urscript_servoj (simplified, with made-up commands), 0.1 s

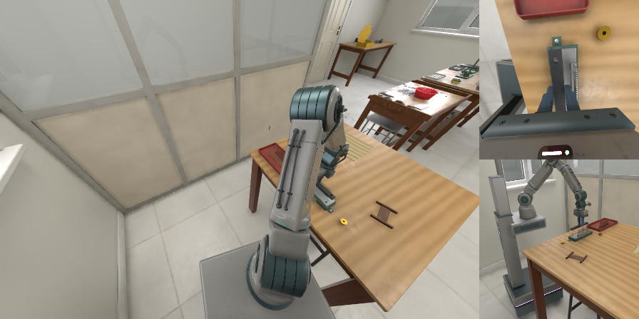R joints 29 38 -32 109 29 42 91, 349 -386 865, -1 1 -100, 20 -98 -1, 22. Torso joints 501. Base. Camera 1 126 1514, 67 -21 -71, -30 -96 0
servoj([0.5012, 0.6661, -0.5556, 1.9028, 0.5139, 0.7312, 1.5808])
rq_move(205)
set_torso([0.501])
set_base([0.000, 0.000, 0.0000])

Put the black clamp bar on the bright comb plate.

servoj([0.5148, 0.6927, -0.5371, 1.9051, 0.5342, 0.6996, 1.5649])
rq_move(255)
set_base([0.000, 0.000, 0.0004])
